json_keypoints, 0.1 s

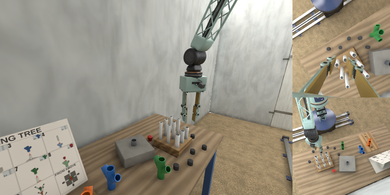R 797 -219 214, -1 -1 -100, 63 78 -2, 46. Camera 511 494 534, 63 -73 -27, -75 -66 1
{"arm": {"points": [797.7, -217.1, 334.2, 775.8, -244.6, 214.8, 817.3, -192.8, 213.7]}}

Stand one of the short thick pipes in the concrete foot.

{"arm": {"points": [818.7, -172.9, 308.2, 796.2, -197.1, 188.2, 841.7, -148.7, 188.3]}}
